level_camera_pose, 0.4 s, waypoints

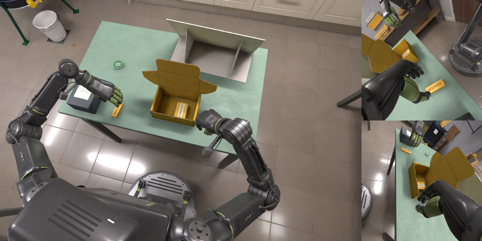R 59 746 227, 0 100 0, -67 0 75, 10, tips 15 34 125, 21 59 125, 4 59 126, -13 60 121, -27 62 109. L -357 810 385, 0 100 0, -94 0 34, 52, tips 15 -13 124, 21 -81 126, 4 -81 125, -13 -82 121, -27 -83 109. Base. Camera 909, -4 94 34, 100 4 0
R515686307500600500433500575010t500500500i500500500m500500500r500500500l500500500 L411703346500600500406500534052t500500500i500500500m500500500r500500500l500500500 B500500500

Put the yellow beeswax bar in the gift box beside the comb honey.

Rm500500501 L410723346500600500406500534042t500493500i500506500m500504500r500505500l500505500
